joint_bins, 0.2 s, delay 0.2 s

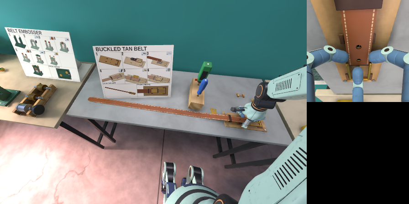R joints 25 21 113 -17 32 22, 377 -248 16, -1 -25 -97, 85 -51 12, 28, tips 0 -25 133, 22 15 133, -13 8 130. Torso joints 171. Base. Head 9 57. Camera 48 220 607, 53 8 -84, 15 -99 0

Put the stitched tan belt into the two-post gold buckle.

127 128 128 128 128 129 25 128 128 128 128 128 128 128 128 128 128 128 128 128 128 128
